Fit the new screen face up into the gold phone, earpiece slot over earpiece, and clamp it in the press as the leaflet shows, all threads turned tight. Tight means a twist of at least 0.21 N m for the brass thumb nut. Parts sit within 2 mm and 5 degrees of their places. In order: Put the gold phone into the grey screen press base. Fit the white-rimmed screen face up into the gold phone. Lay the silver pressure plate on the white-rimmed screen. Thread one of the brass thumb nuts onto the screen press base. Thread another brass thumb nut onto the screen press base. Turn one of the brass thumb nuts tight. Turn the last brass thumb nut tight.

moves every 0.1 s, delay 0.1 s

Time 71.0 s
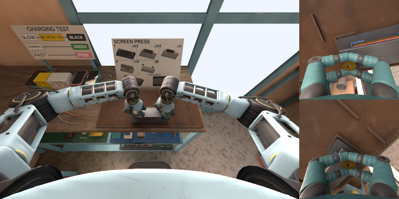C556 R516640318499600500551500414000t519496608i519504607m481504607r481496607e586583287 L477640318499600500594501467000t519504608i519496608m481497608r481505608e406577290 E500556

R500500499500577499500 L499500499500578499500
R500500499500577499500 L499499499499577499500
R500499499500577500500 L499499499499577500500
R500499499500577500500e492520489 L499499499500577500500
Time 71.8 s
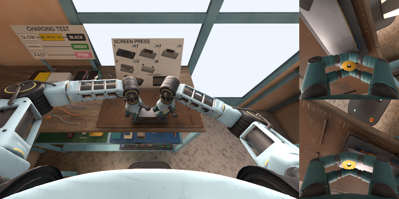C556 R516640318500600500405500467000t519496608i519504607m481504607r481496607e582595281 L477640318499600501448500415000t519504608i519496608m481497608r481505608e406569293 E500556

R500499498500529500500 L499499499500530500500
R500499499501509500500i500497498m500496498r500503498 L499499499500510500500i500504497m500503497r500496497
R500499499501492500500t500497500i500502500m500502500r500498500 L499499499500492500500t500503500i500499499m500498499r500501499
R500499499500472500500t500492501i500508501m500508501r500492501 L499499499500472500500t500508501i500493501m500492501r500507501
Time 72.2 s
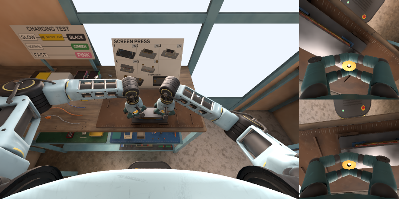C556 R516640318500600500400500510000t519496608i519504607m481504607r481496607e580598279 L477640318499600501417500444000t519504608i519496608m481497608r481504608e407567293 E500556

R500500498500452500500t500491501i500510501m500510501r500490501 L499499499500451500500t500510501i500491501m500490501r500510501
R499500498500436500500t500492501i500509501m500509501r500490501 L499499500500436499500t500509501i500490501m500491501r500510501
R499500499500428500500i500506501m500507501r500494501 L500500500500428499500i500492501m500493501r500506501
R500499499500426500500t500499500i500502501m500503501r500498501 L500500499500425499500t500501500m500498500r500502500
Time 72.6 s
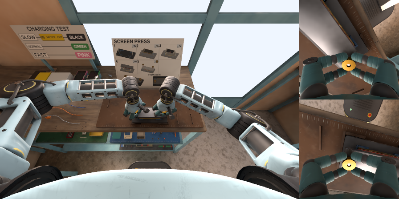C556 R516640318500600500403500475007t519488609i519511608m481511608r481489608e582595281 L477640318499600500441500419006t519512609i519490608m481489609r481511609e406569293 E500556

R500499499500425500500m500500501 L500500499500425500500i500499500
R501499499500425500500m500499500r500501500 L500500499500425500500t500499500i500502500
R500499499500425500500 L500499499500425500500
R500499499500425500500 L500499499500425500500
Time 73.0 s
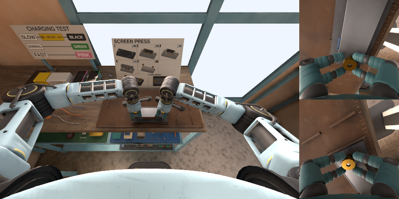C556 R516640318500600500465500406013t519486609i519515609m481515609r481485609e584589284 L477640319500600500533500406014t519514609i519484609m481485609r481515609e406573291 E500556

R500499499500425500500m500499500 L500499499500425501500
R500499499500425500500 L500500499500425501500
R501499499500425500500 L500500498500425501500
R500499499500425500500 L500500499501425500500
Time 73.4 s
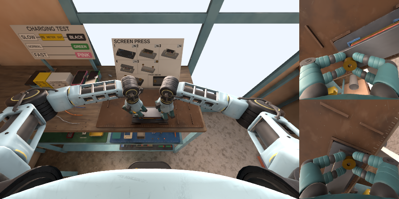C556 R516640318500600500549500413013t519486609i519515609m481514609r481486609e586584287 L477640318500600499593500464012t519514609i519486609m481485609r481515609e406576290 E500556

R500499499500425500500 L500499499501425500500
R500499499500425500500 L500500499500425500500
R500499499500425500500 L500499499500425500500
R500499499500425500500 L500499499500425500500
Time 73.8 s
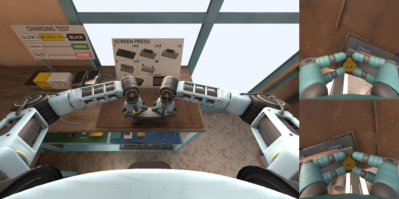C556 R516640318500600500598500482013t519486609i519515609m481514609r481486609e586579289 L476640318500600499587500549012t519514609i519486609m481485609r481515609e406580288 E500556

R500499499500425500500 L500499499500425501500e505517492
R500499499499425500500 L500500498500425501500
R500499500499425500500 L500500499500425501500
R500500499499425500500 L500500499500424500500
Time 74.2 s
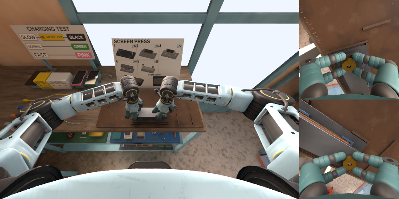C556 R516640318501600500577499563013t519486609i519515609m481514609r481486609e587575291 L477640318501600499519500598012t519514609i519486609m481485609r481515609e407586285 E500556

R500499499500425500500 L500499499500424500500
R500499499500425501500 L500499499500425500500
R500499499500424500500 L500499499500425500500
R500499499500425500500 L500500499500425501500
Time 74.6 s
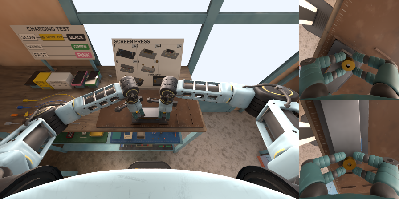C556 R516640318500600500501500600013t519486609i519515609m481514609r481486609e586571293 L477640318501600500437501578012t519514609i519486609m481485609r481515609e409591282 E500556

R500499499500425500500 L500500499500425501500
R500499499500433500500 L501500499500433500500
R500499499500448500500 L500500499501448500500
R501500499500467500500t500505500i500495500m500495500r500505500 L500500499501468500500t500495500i500505500m500505500r500495500
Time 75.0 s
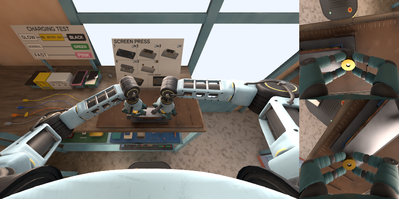C556 R516640318500600500425500567013t519486609i519515609m481514609r481486609e586568294 L476640319500600500400500503012t519514609i519486609m481485609r481515609e412597279 E500556

R500500499500485500500
Rt500505500i500495500m500495500r500505500 L500499499t500495500i500505500m500505500
Rt500505500i500495500m500501500r500505500 Lt500495500i500499500m500505500r500495500
Rt500505500i500495500r500500499 Lt500501500m500505500r500495500
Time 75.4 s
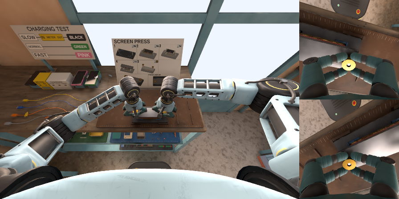C556 R516640318500600500410500543004t519491609i519510609m481510610r481490609e586567294 L477640319500600501403500475004t519510609i519489610m481490609r481510609e413599277 E500556

Rt500500499i500499499m500499499r500501499 Lt500501500m500500499r500495500
Rt500500498i500498497m500495497r500503497 Lt500498499i500503499m500501499r500500499
Rt500501497i500496495m500493496r500506496 Lt500496498i500506497m500503497r500498498
Ri500496497 Lt500495498m500505497r500498497
Rt500502499r500505497 Li500505497m500505497
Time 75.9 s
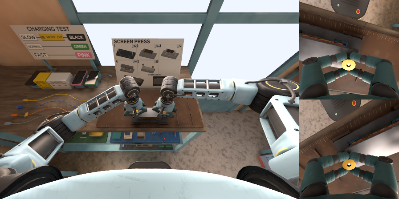C556 R516640318500600500410500543000t519493608i519507608m481509608r481491609e586567294 L477640318500600501403500476002t519508609i519490609m481492609r481507608e413599277 E500556

R500498499500505500500 L500499499500508500500i500505497r500497498
R500498499500514500500 L500499499500521500500t500497498
R500499499500531500500 L500499499500539500500
R500499499500550500500t500502499 L500499499500557500500i500505497m500504497r500497498
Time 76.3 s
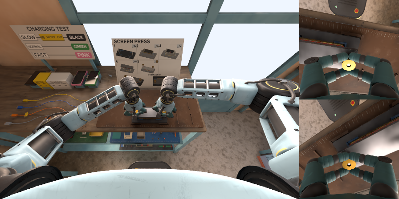C556 R516640318500600500414500551000t519493608i519507608m481508608r481492608e586567294 L477640318500600500401500489000t519507609i519491609m481494608r481506608e413598278 E500556

R500499499500565500500i500496497m500496497r500505497 L499499499500569500500t500497498i500504497r500496497
R500499499500574500500t500503499m500495498 L499500499500575500500t500496498i500505496m500506496r500494496
R500499499500577500500t500503498i500495496m500495497r500505497 L499500499500576500500i500505497
R500499498500577500500t500503498m500495497 L500499499500577500500
